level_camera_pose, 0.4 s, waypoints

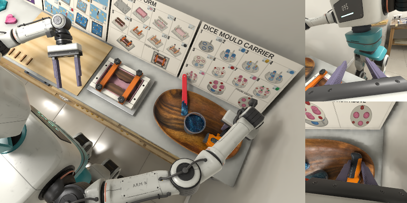R 341 927 183, 6 100 3, 79 -3 -62, 40. L -354 816 362, 9 40 -91, -100 7 -7, 75. Base. Camera 962, 0 94 33, 100 0 0
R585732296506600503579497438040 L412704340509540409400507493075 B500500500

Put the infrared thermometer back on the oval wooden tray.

R585732296506600503579497438058
